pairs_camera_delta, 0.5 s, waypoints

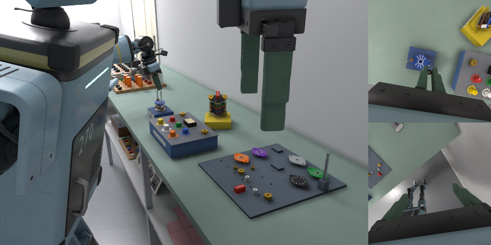R 82 -27 340, 4 93 37, -2 38 -93, 110. L -118 -167 1452, 28 85 45, 39 32 -86, 11. Base. Camera 547, -4 -93 -37

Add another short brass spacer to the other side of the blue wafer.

R: position x=+0 y=+0 z=+0 | L: position x=+8 y=+1 z=+4 grip=-3 | base forward=+0 left=+0 turn_left=+0.0
